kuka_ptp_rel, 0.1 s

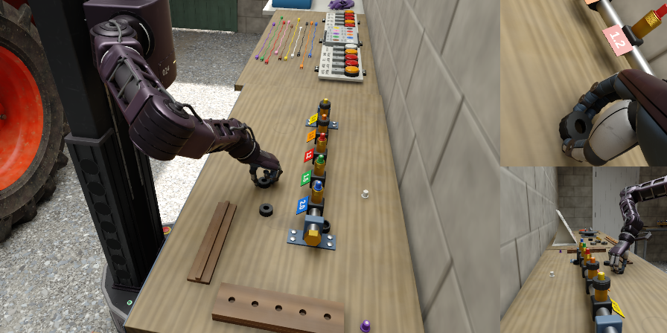R joints 82 54 -123 125 20 -42 73, 405 -122 855, 0 0 -100, 84 54 0, 28, tips 13 19 104, 20 59 105, 5 60 105, -8 34 53, -17 33 47. Torso joints 700. Base. Camera 512 -911 1495, -15 79 -60, 98 19 0

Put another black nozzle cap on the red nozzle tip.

PTP_REL {A1 0.17, A2 0.02, A3 -0.03, A4 0.08, A5 0.17, A6 -0.03, A7 -0.06}
GRIP(12.8)
